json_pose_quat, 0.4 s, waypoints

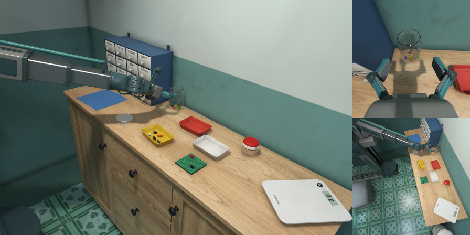R 849 -314 101, 89 9 -45, 10 -100 -1, 96. Camera 86 -1166 613, 61 62 -49, 73 -68 4
{"arm": {"position": [0.849, -0.314, 0.101], "rotation": [0.029, -0.851, -0.040, -0.523], "gripper": 0.096}}

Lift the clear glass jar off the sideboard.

{"arm": {"position": [0.940, -0.298, 0.064], "rotation": [0.028, -0.845, -0.043, -0.532]}}
